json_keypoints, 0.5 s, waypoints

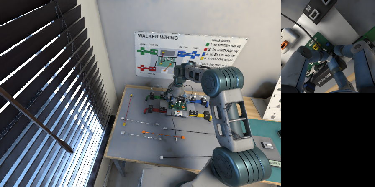R 620 66 91, 1 0 -100, 100 3 1, 2, tips 0 -12 155, 30 0 157, 0 9 156, -102 0 153. Base. Camera 14 177 805, 65 13 -75, 19 -98 0
{"arm": {"points": [618.4, 65.7, 210.9, 608.6, 65.7, 90.8, 630.5, 66.5, 91.0], "thumb": [0.0, -11.9, 154.6], "index": [30.2, 0.0, 157.3], "middle": [0.0, 9.0, 156.4], "ring": [-101.8, 0.0, 153.2]}, "base": [0.0, 0.0, 0.000]}

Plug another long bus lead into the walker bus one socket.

{"arm": {"points": [617.9, 71.4, 197.7, 608.3, 71.4, 77.7, 628.3, 72.2, 77.7], "thumb": [0.0, 6.4, 144.0], "index": [30.3, 0.0, 157.2], "middle": [0.0, -23.2, 131.9]}}
